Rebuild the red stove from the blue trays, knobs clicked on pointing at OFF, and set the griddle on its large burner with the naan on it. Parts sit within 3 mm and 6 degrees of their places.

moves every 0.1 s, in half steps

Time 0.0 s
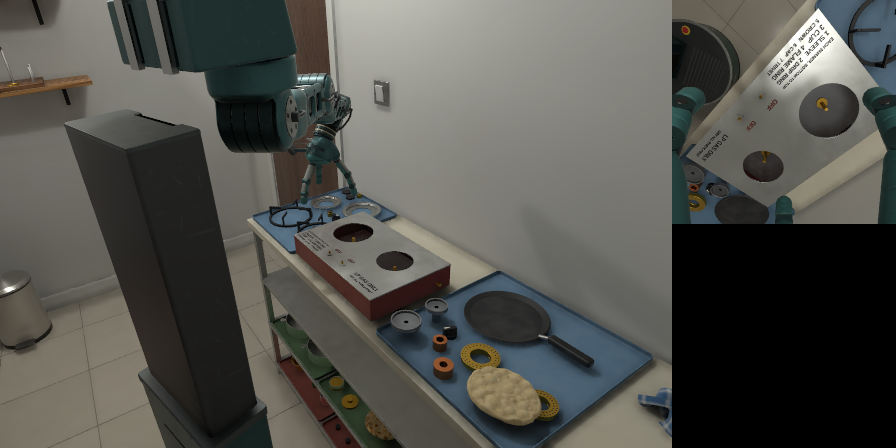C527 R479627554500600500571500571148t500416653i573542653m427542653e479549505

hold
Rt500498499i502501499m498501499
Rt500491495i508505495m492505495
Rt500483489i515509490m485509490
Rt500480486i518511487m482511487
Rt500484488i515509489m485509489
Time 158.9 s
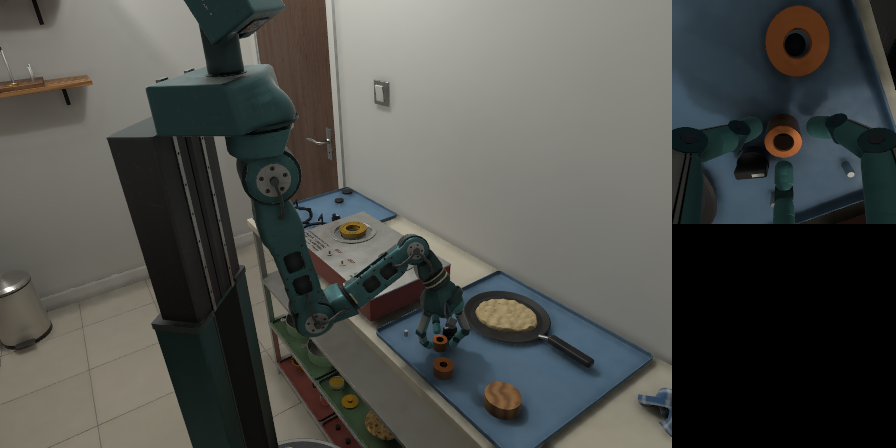C527 R544687458500600500413500550044t500470652i527516652m474515652e470654449

Rt500504500i497498500m504498500
Rt500504500i497498500m504498500
Rt500504500i497498500
Rt500504500i497498500m504498500
Rt500501500i497498500m504498500
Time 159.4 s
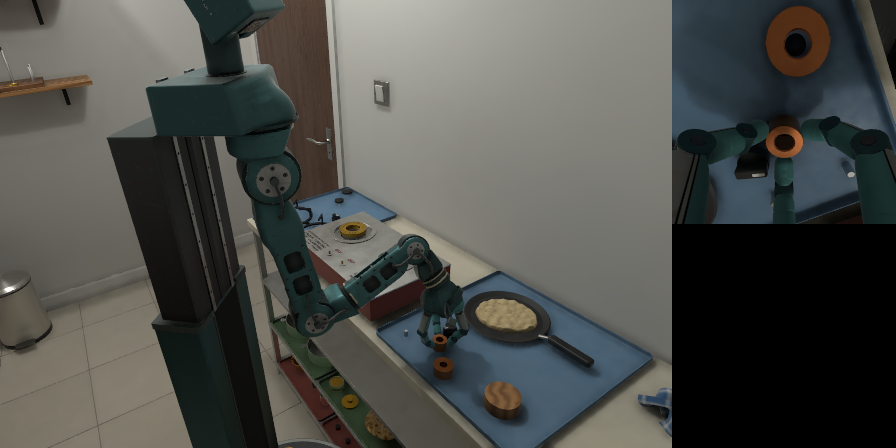C527 R544687458500600500413500550033t500475652i522513652m479512652e470654449

Rt500499500i497498500
Ri499500500m499500500
Rt500505499i495497498m505497498
Rt500511497i489494495m512493495
Rt500512496i487492494m514492494
Rm513492494
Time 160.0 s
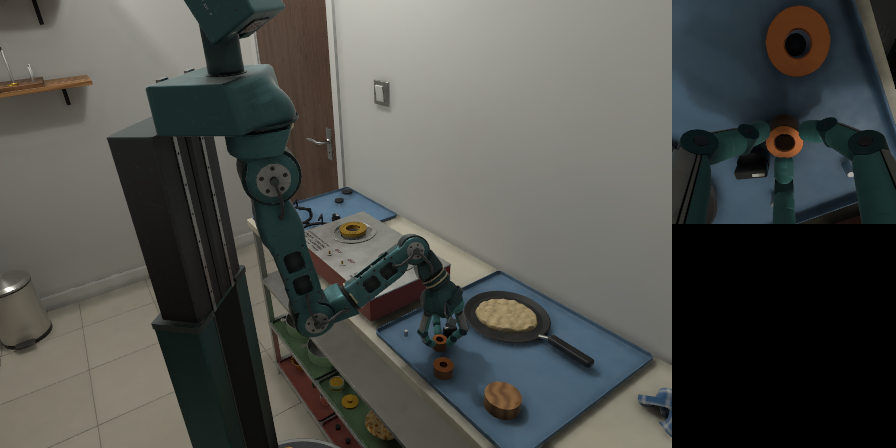C527 R544687458500600500413500550029t500477652i520512652m481511652e470654449

Ri487493494m513492493
Rt500511495
Rm514492493
Ri486492493
R500496500
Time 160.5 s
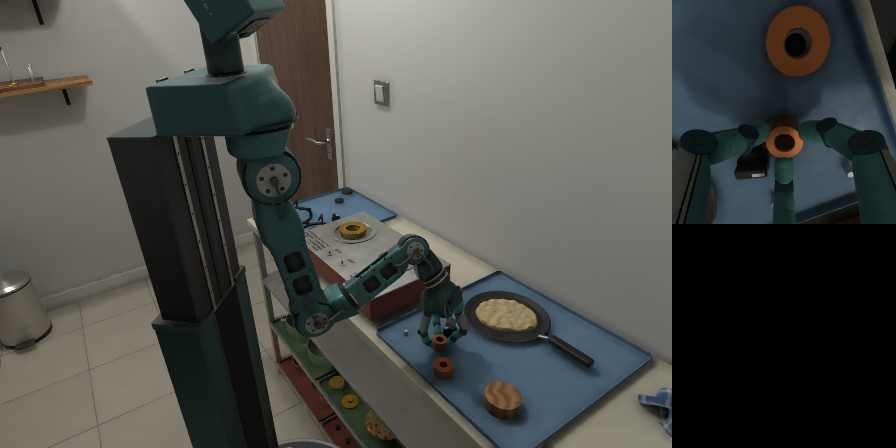C527 R544687458500600500413500550029t500477652i520512652m481511652e470654449

R501488502t500512495m515492493
R498472510500498500500
R495454525500492500500
R487444546500484500500
R480442568500476500500
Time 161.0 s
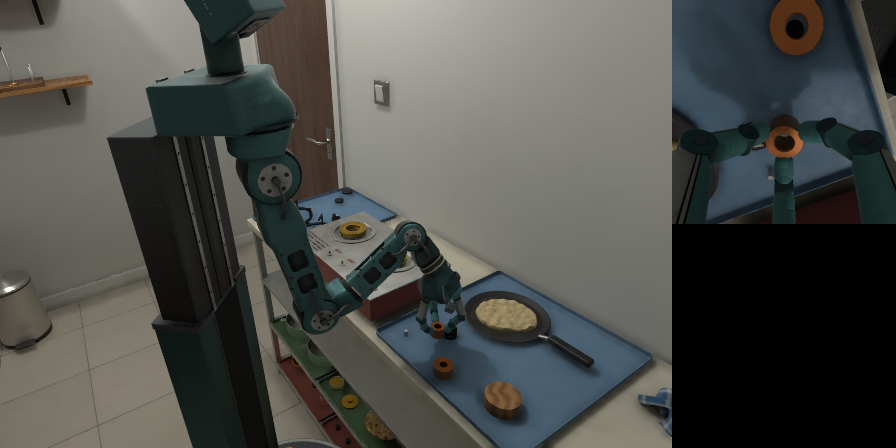C527 R543678464500600500410500544029t500477652i520512651m481511652e473653451

R477444585500472500500
R477446592500470500500
R476450595501470502500
R476454595501470502500
R475458597501470502500
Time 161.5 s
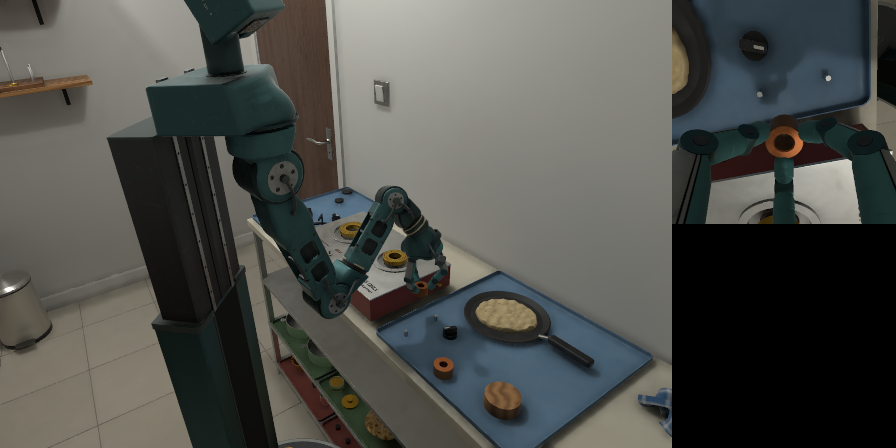C527 R536665487501600500402501519029t500477652i520512651m481511652e479651461

R474464600500470500500
R474470600502470499500
R473476603503470501500
R474486600501472502500
R475496597500476500500
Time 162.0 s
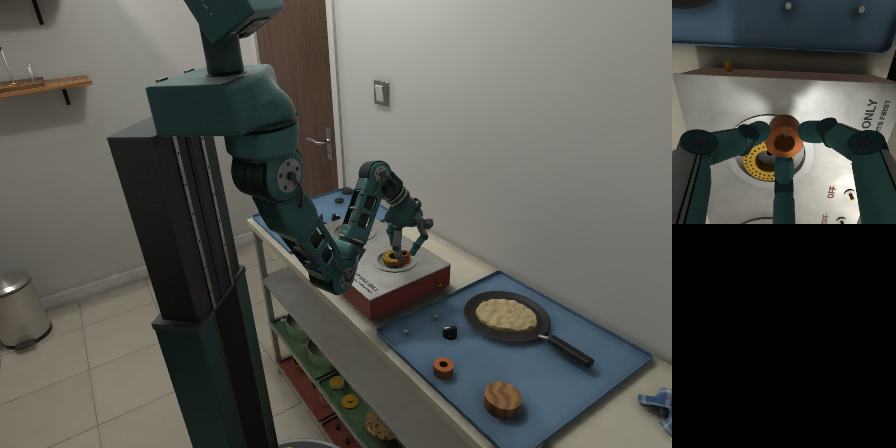C527 R529658514500600500400500492029t500477652i520512651m481511652e482646476

R479504580502480499500
R486506556502486499500
R491506531
R497502513503498501500
hold
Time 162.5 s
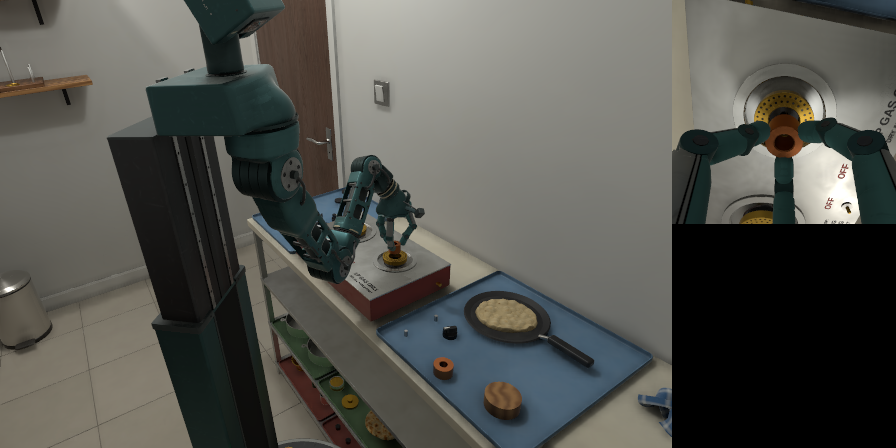C527 R525659528501600500402501481029t500477652i520512651m481511652e481643481

hold
hold
hold
R499500498
R499502498
R499506498i486493494m515493493
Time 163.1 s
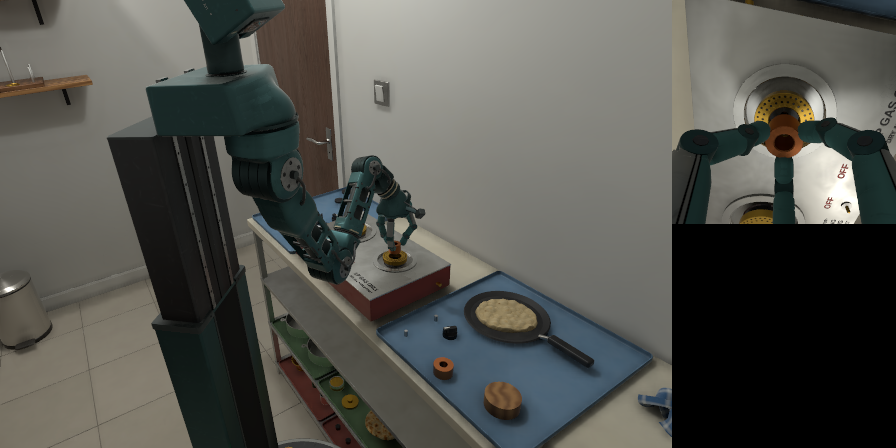C527 R526659528500600501402501481029t500477652i520512651m481511652e481644481

R500508500i486493494m515493493
R500512500m515493493
R497516499m515493493
R497520499m515493493
R500522500m515493493
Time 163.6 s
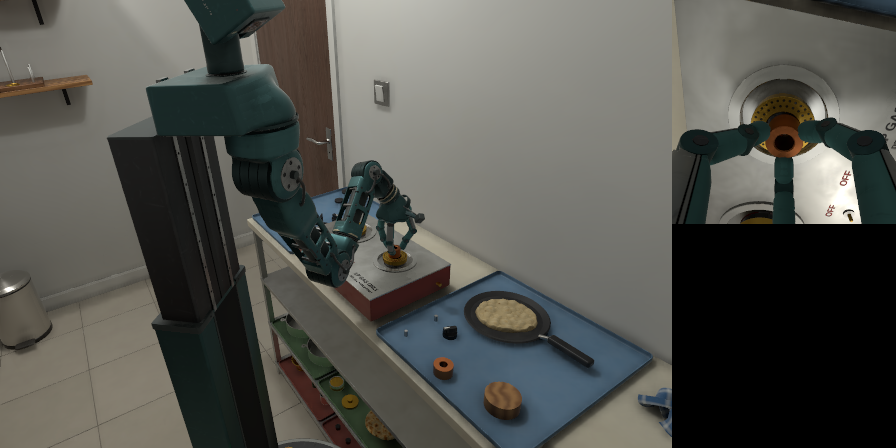C527 R525663527500600501402500481029t500477652i520512651m481511652e480645479

R500518500i486493494m515493493
R500514500i486493494m516493493
Ri486493493m516493492
R500502500t500509496i489495495m512495495
Rt500503499i496498499m504498499
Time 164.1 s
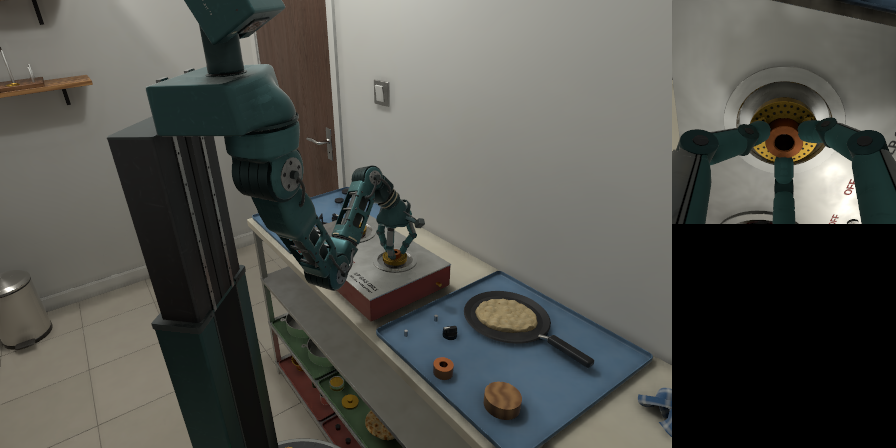C527 R525666528500600501402500481029t500477652i520512651m481511652e479646478

Rt500499500i501500500m499500500
Rt500499500i501501500
Rt500498500i501501500m499501500
Rt500498500i502501500m498501500
Rt500497500m497502500
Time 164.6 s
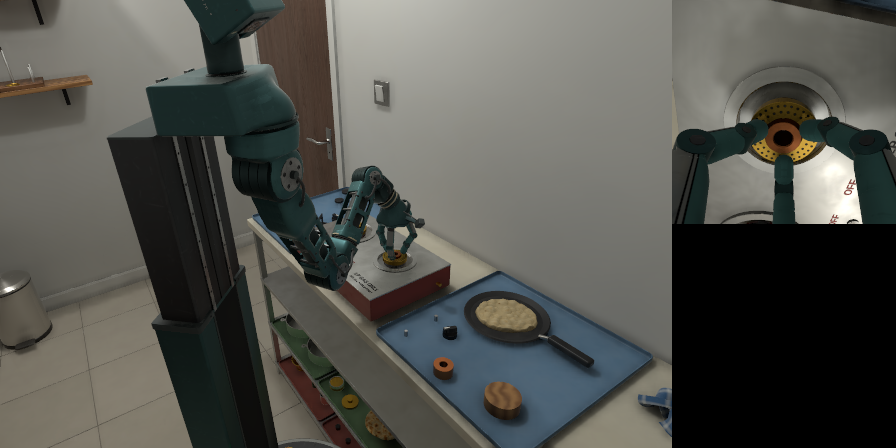C527 R525666528500600501402501481034t500474652i522513652m479512652e479646478

Ri502501500m497502500
hold
Rt500499500i501501500
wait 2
R499494498
R502486495500502500500m499500500
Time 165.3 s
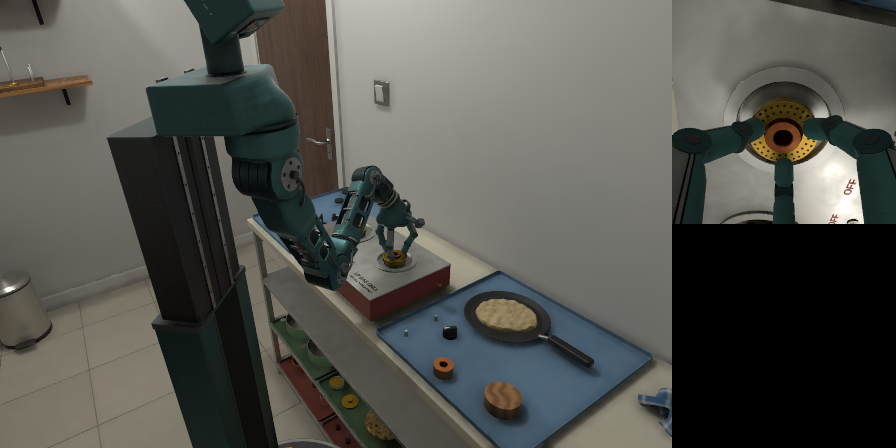C527 R525665527500600501402500481040t500471652i524514652m476514652e479646478

R508476485500510500500
R515472468500518500500t500497500i503502500m497502500
R524480445500532500500t500495500i504503500m496502500
R533490428500544500500
R539504416498552501500
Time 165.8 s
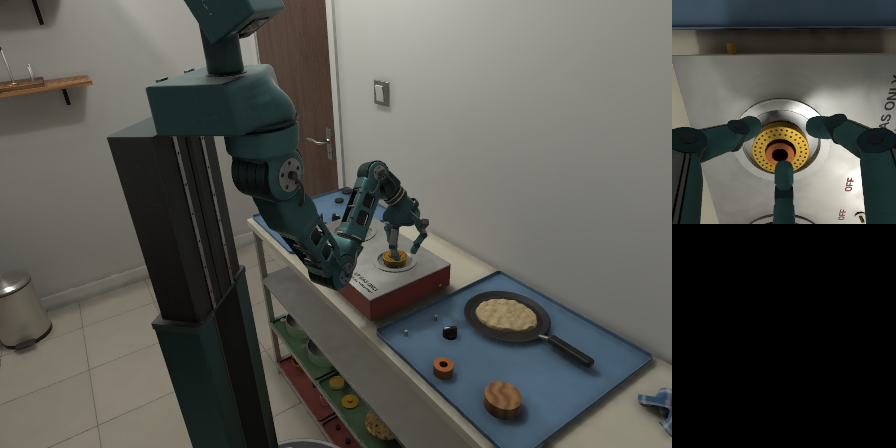C527 R530660517501600501400501503048t500467652i528516652m472516652e482645476

R539514412498556501500
R539522412498558501500
R541526412498558501500
R539532413497556499500
R538536414499554498500
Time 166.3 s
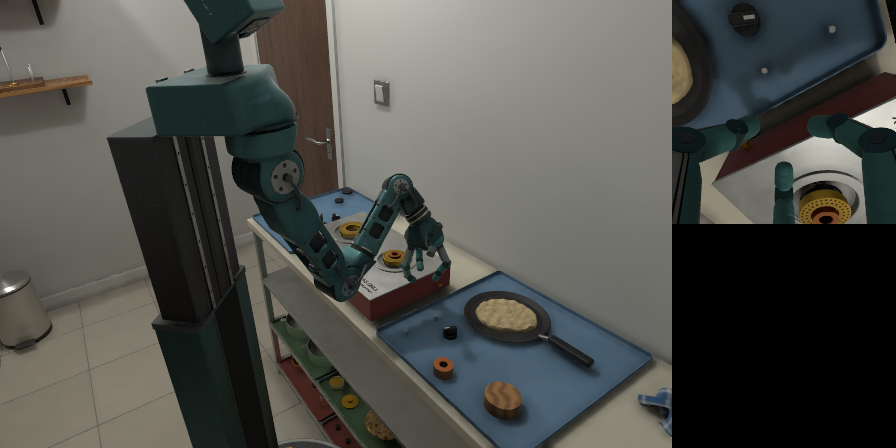C527 R541666494500600500415500553050t500466652i529517652m472516652e485647468

R537540417500554500500
R536542420498554501500
R535542422498552501500
R531538431499546498500
R524528450499532498500
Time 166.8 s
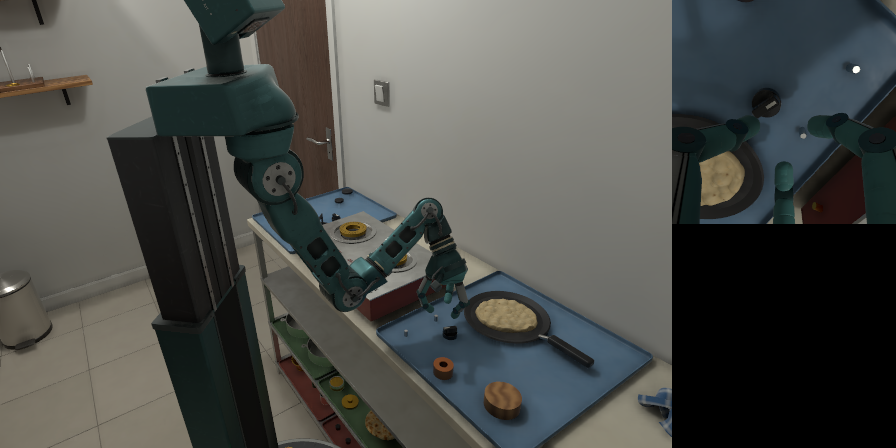C527 R550677473500600501449500586050t500466652i529517652m472516652e489648461

R515518468500520500500
R506508486500510500500
hold
hold
R500498500
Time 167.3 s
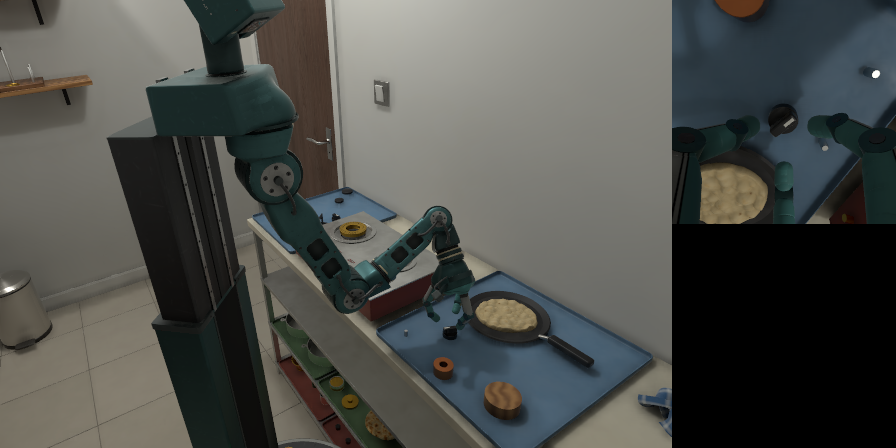C527 R552680469500600500458500591050t500466652i529517652m472516652e490648459

hold
R500504500
R500510500
R500520500
R502530499
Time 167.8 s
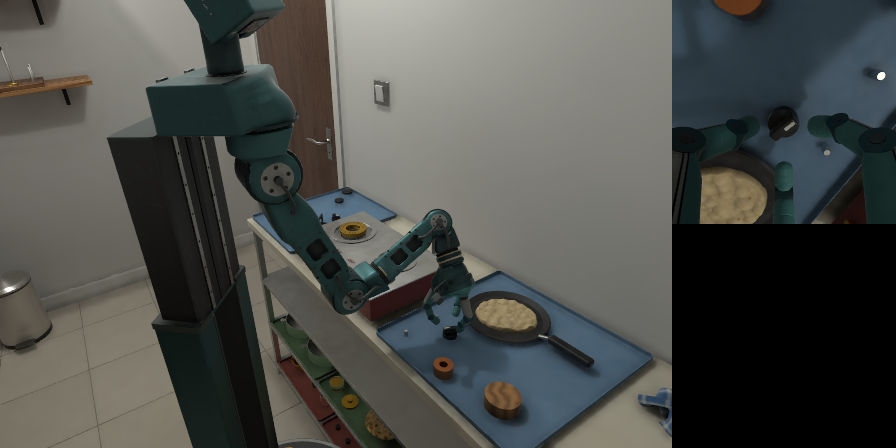C527 R553682468500600500457500590050t500466652i529517652m472516652e489648459

R502538499
R502536499
R500530500
R500520500
R500512500
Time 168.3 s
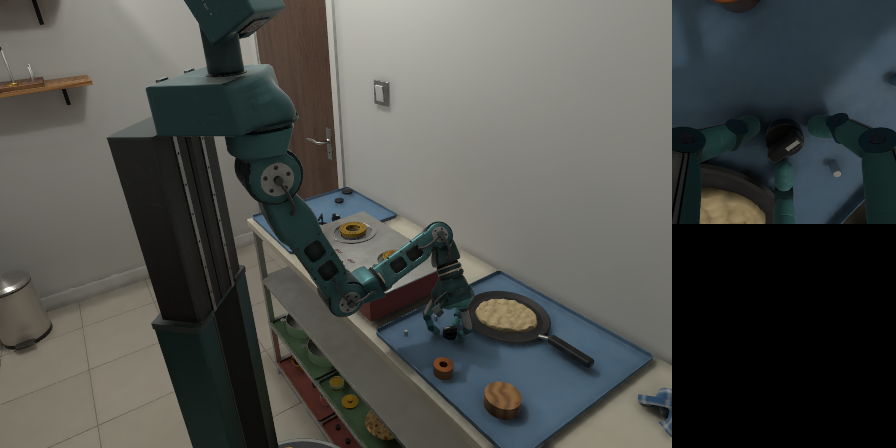C527 R553690468500600500457500590050t500466652i529517652m472516652e487649458

hold
hold
Rt500503500i498499500m502499500
Rt500505500i496498500m504498500
hold
Rt500505500i496498500m504498500
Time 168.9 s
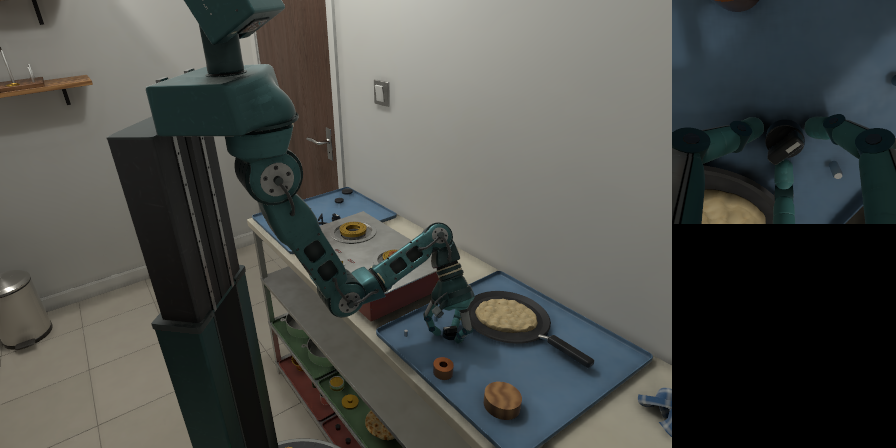C527 R553690468500600500457500590042t500471652i526515652m474515652e487649458

Rt500505500i496498500m504498500
Rt500505500i496498500m504498500
Rt500505500i496498500m504498500
Rt500505500i496498500m504498500
Rt500499500i501500500m504497500
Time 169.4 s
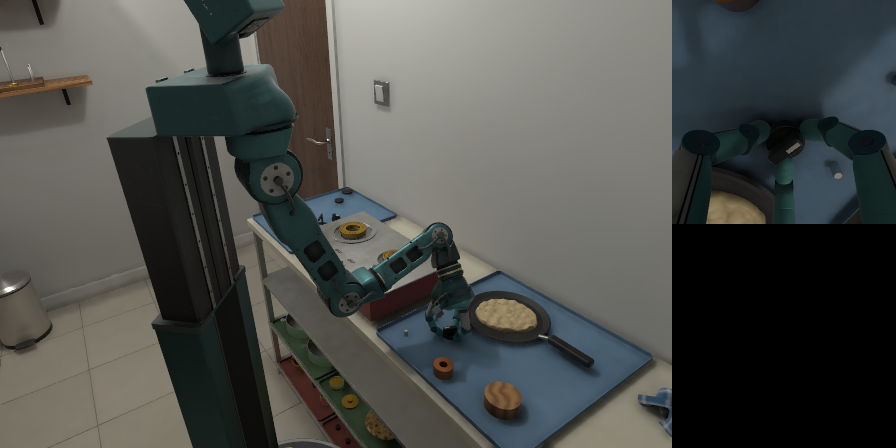C527 R553690468500600500457500590032t500477653i522513653m479512653e487649458

Rt500513494i483490492m517490492
Rt500527485i467481478m532482478
Rt500530483i464479474m534480474
Rt500526486i469482479m530482478
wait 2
R500496500
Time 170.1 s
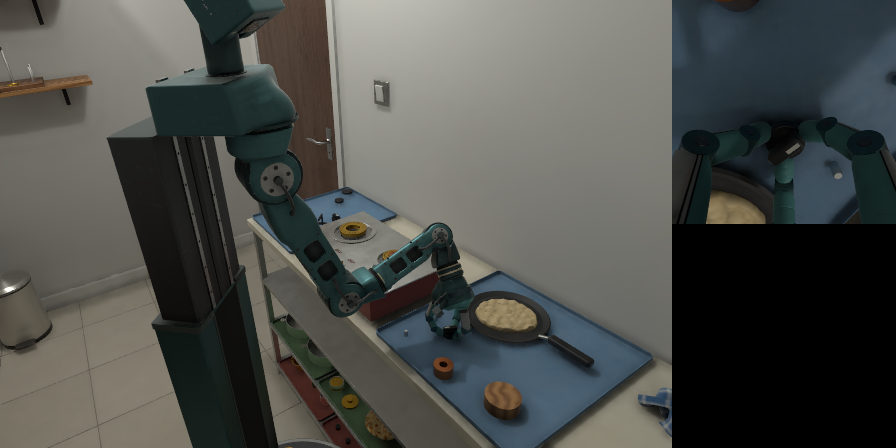C527 R553690468500600500457500590028t500478652i521512652m481511652e487649458

R500482500e500482500
R500466500e500464500
R500452500e500454500
R497448499e501456502
R500450500e501456502
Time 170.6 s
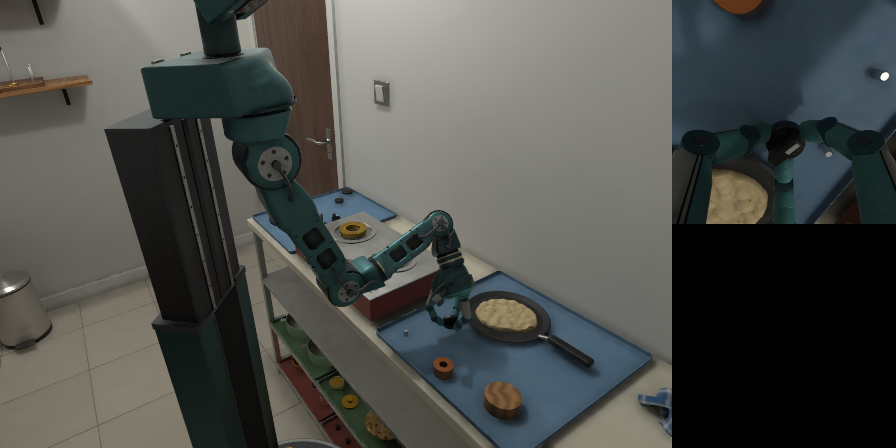C527 R553681468500600500457500590028t500478652i521512652m481511652e487641458

R500460500e500458500
R500474500e497464499
hold
R500500500
hold
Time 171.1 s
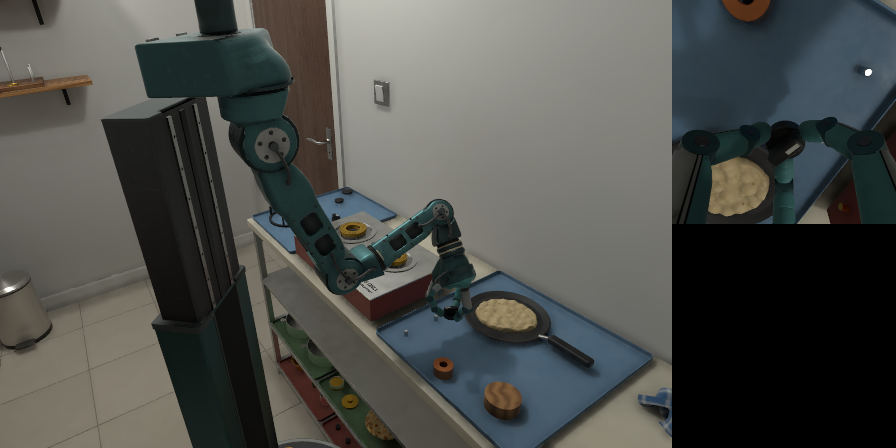C527 R553675468500600500457500590028t500478652i521512652m481511652e487634458

hold
hold
R499496507501506493500
R498492519504516487500
R496488533513526476500
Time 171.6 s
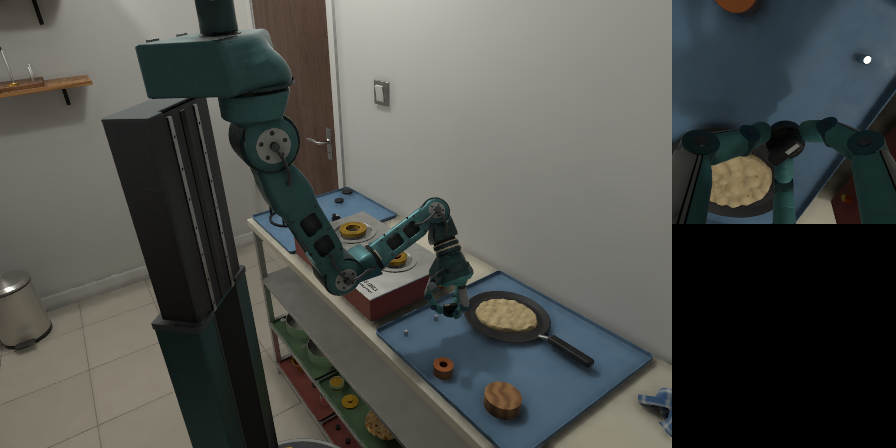C527 R553674471507600503464500593028t500478652i521512652m481511652e486634458

R495484545519536466500
R491482554526542462500
R491482558532544462500i469481479
R489482559539542465500
R486482558543542470500
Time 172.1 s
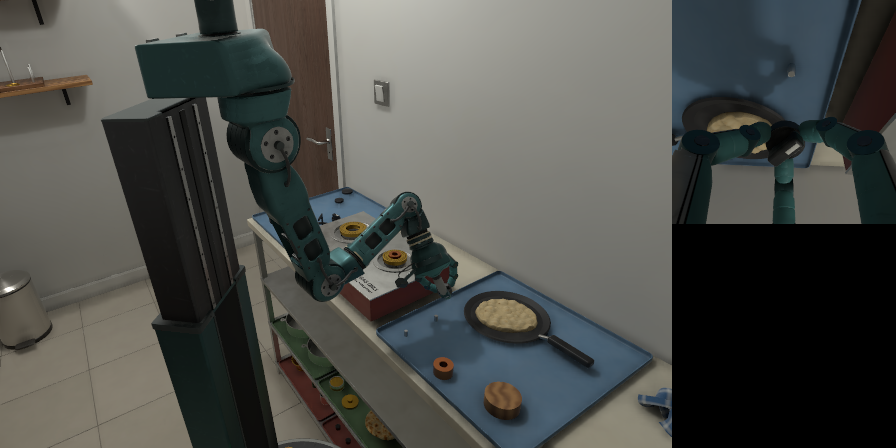C527 R551669486543588520498479598028t500478652i521512652m481511652e476637457

R483480560549542478500
R479478562553540485500i469481479
R475478562555536493500t500527485i467480476m532482476
R470478562558536500500t500530482i464478472m535480472
R465478560558534509500t500533479i461476467m538478467
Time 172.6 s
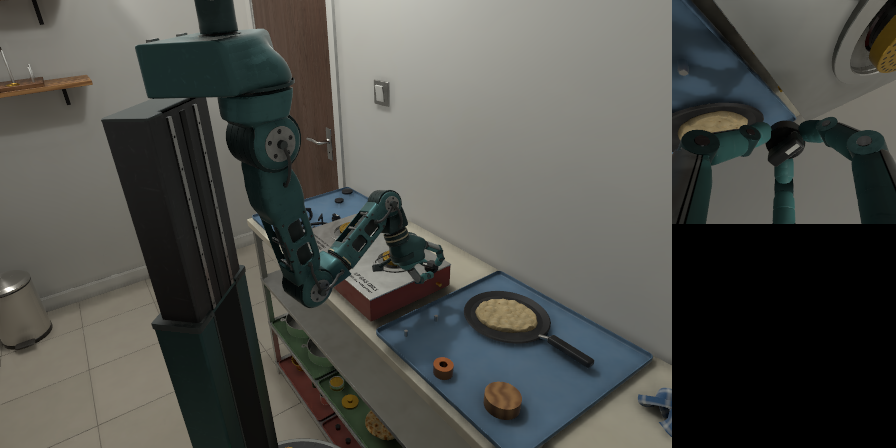C527 R545663503560569540527435571028t500479651i521512652m481511652e469639454

R460478558557532516500t500534478i459475465m540477465
R454478556556530523500i460475465
R451478554554530531500i460475465
R448480548548530539500i460475465
R444484546544528543500i460475465
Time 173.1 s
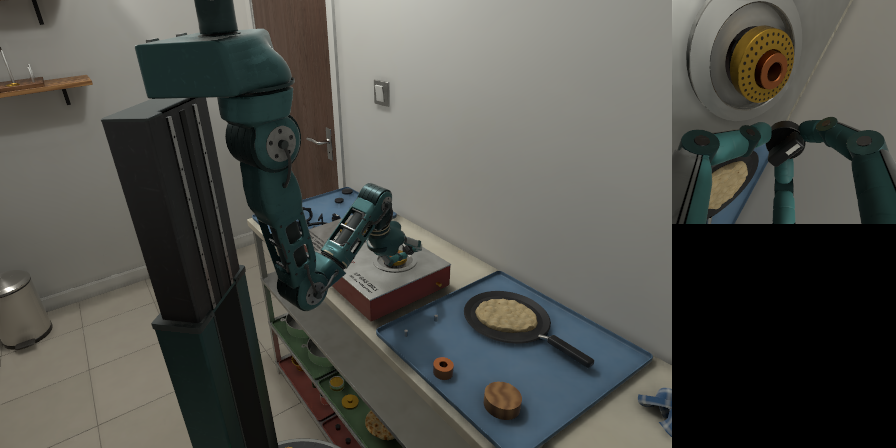C527 R532658518557563553561425524027t500479651i520512651m482511651e467639452

R440490541537528548500i460475465
R437498536530530552500i460475465
R436504529520532555500i460475465
R436508525513534558500i460475465
R436510520504536558500i460475465
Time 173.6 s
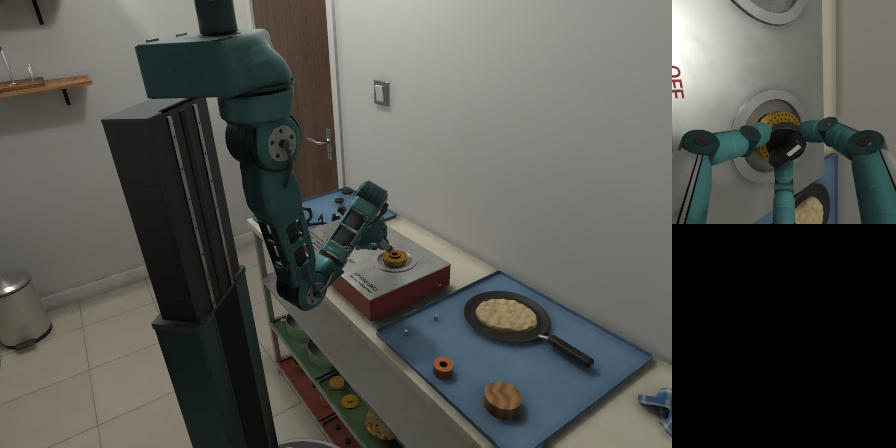C527 R514658526539576553591461488027t500479651i521512651m481511651e466639453

R436512516496536555500i460475465
R438510511486538554500i460475465
R441510507480540550500i460475465
R442510504474542546500i460475465m540478465
R445510503467542541500i460475465
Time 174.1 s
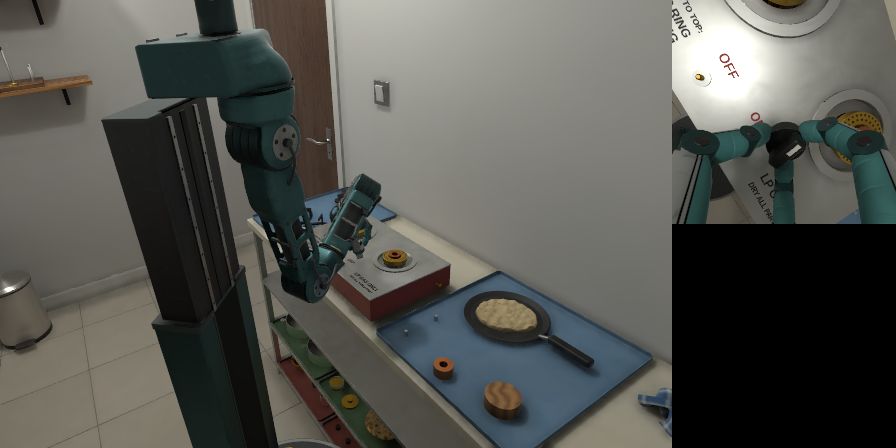C527 R497662528515595528590498456027t500479651i521512651m481511651e468638457

R449508501464540536500t500533479i460475465
R454508498463538529500i460475465
R465508497470530520500i460475465m540478465
R477504498479520512500t500531481i462476468m538479468
R487502497t501526486i467479476m533482476
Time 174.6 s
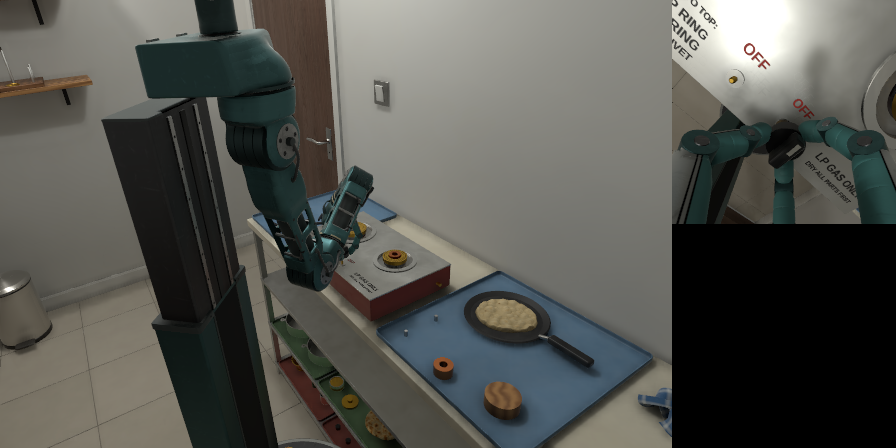C527 R487664527500600500575500434027t500479651i521512652m481511652e471636465

R497500499498502501500t501524488i469480479m530484479
Ri469480479m530484479
Ri469480479m531483479
Ri469480478m531483478
R500500500500502500500i469480478m531484478
R499502498i470480479m531484479
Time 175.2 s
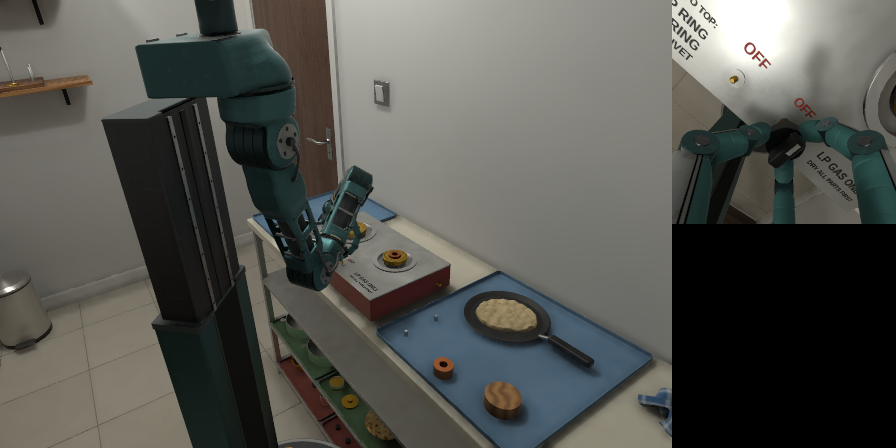C527 R487664527500600499575500434028t500478652i521512652m481511652e471636465

R499506498500504500500i470480479m531484479
R500508500500504500500i470480478m531484478
R500508500500504500500t501524487i470480478m531484478
R497510499500504500500t501524487i470480478m531484478
R497514499t501524487i470480478m531484478
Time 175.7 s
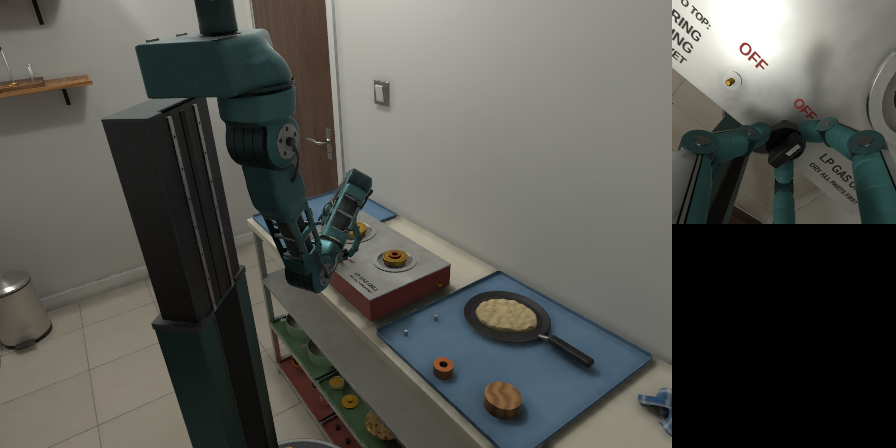C527 R487666526500600499573500431028t500478652i521512652m481511652e470637464

R500516500t501524487i470480478m531484478
R500514500t501524487i470480478m531484478
R500514500t501524487i470480478m531484478
R500510500t501524487i470480478m531484478
R500506500t501524487i470479478m531484478
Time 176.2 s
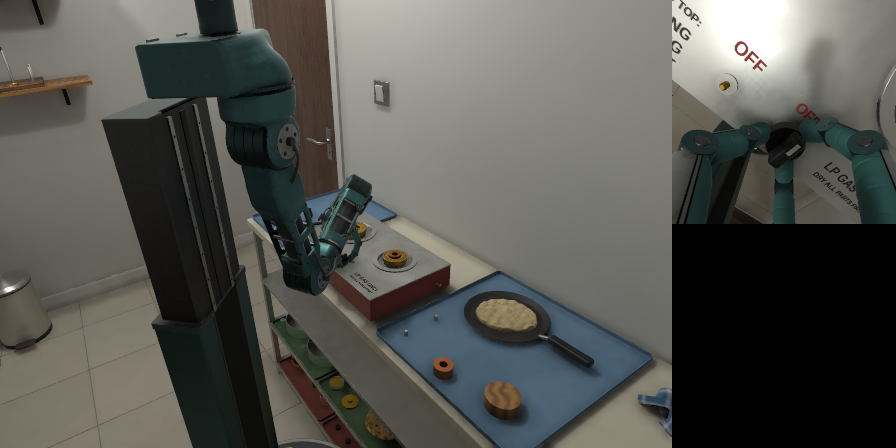C527 R487669526500600499572500431028t500479651i521512652m481511652e469637463

Rt501524487i470479478m531484478
R500502500t501524487i470479478m531484478
Rt501524487i470479478m531484478
Rt501524487i470479478m531484478
Rt501524487i470479478m531484478
R500506500t501524487i470479478m531484478
R500512500t501524487i470479478m531484478
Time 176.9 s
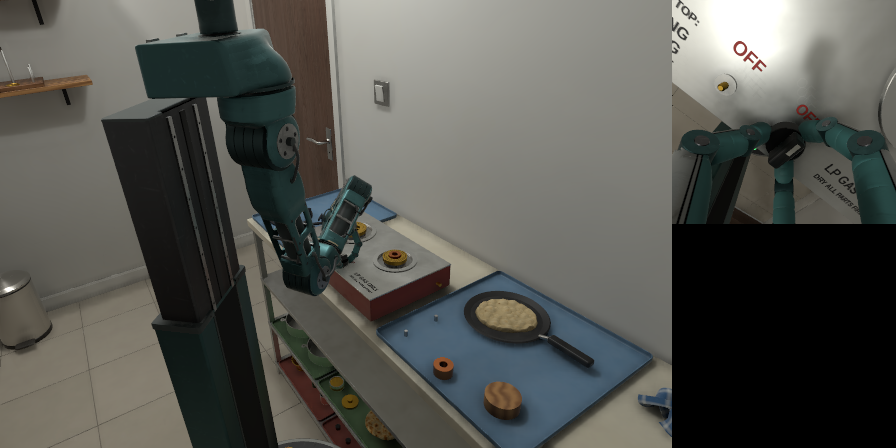C527 R487670526500600499572500431028t500479651i521512652m481511652e469637462

R500518500t501526486i468478476m533483476
R500526500t501529484i464477472m536481473
R500530500t500533479i461477468m538478468
R500534500t500534478i459477466m540477466
R502534499i460477467m540477467
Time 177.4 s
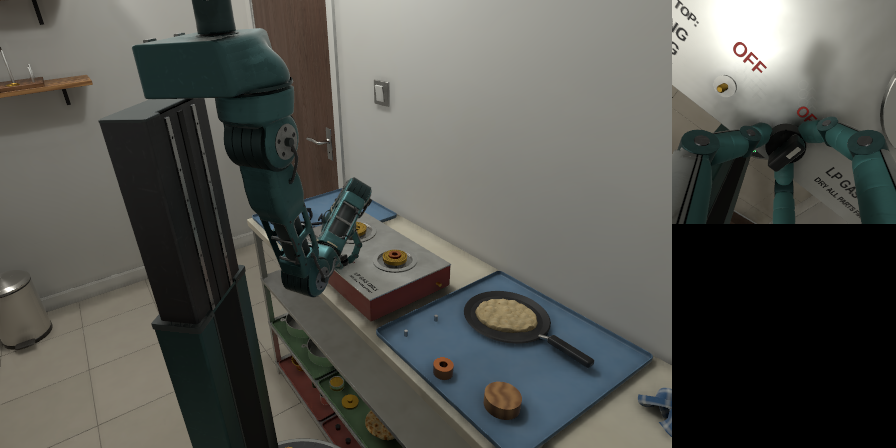C527 R487671526500600501572501431027t500480651i520512651m481511650e468637462

R502532499t500533479
R502522499
R502512499
R500502500
R500494500
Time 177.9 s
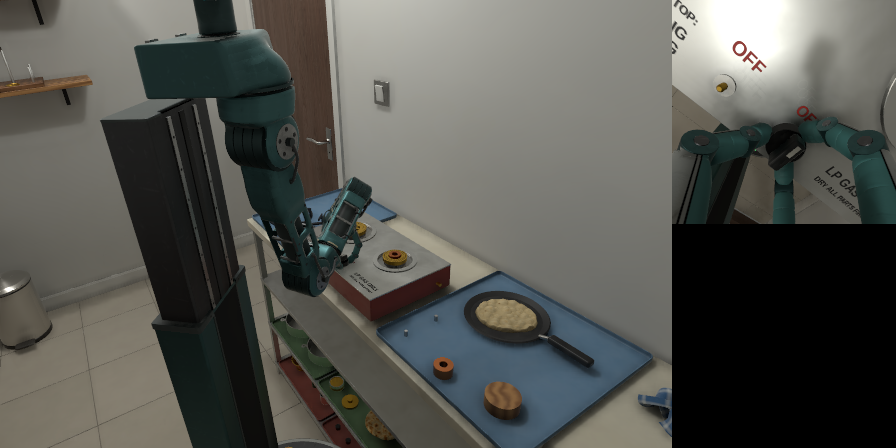C527 R487671526500600500572500431027t500479651i520512651m481511651e468638462

R500492500
Rt500531481i461478470m538478469
Rt500532480i461477469m539478468
Rt500533479i459476466m540477466
Rt500526485i467481477m532481477
Rt500509496i487493494m512493494
Rt500499500i500500501m500500501
Rt500499500i501500500m499500500
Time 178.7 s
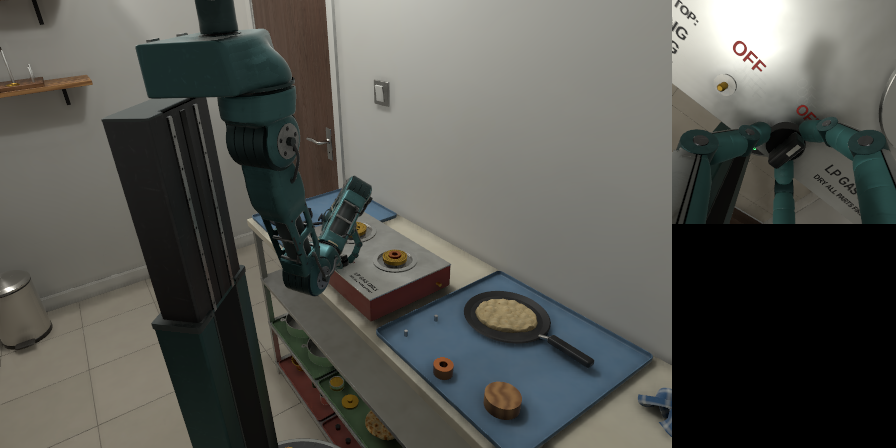C527 R487670526500600499572500431030t500478651i521512652m480512652e469637462

Rt500499499i501501499m499501499
Rt500499499i501501499m499501499
Rt500498499i502501499m499501499
Rt500498500
Ri501500500
Rt500499501m499501501
Rt500498501i501500501m498501501
Rt500497501m498501501
hold
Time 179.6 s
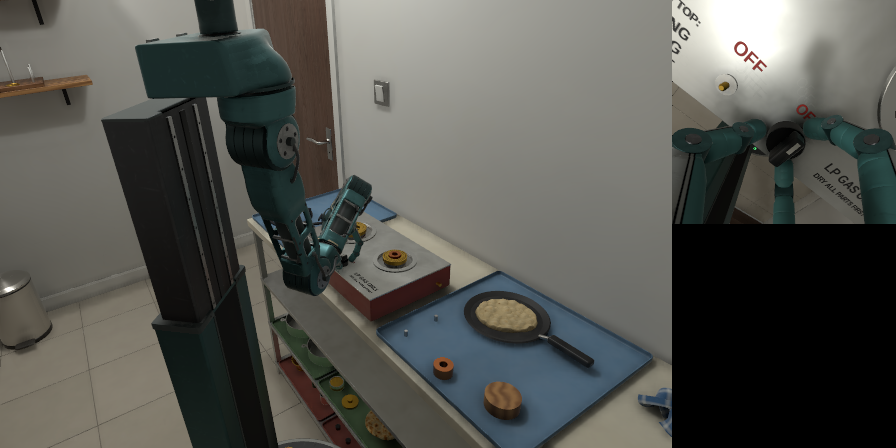C527 R487670526500600499572500431040t500472652i525514652m476514652e469637462

R500498500t500498501m499501500
R500492500
R502480499
R503462496504498498500
R507450492509494496500t500497500i503502500m497502500
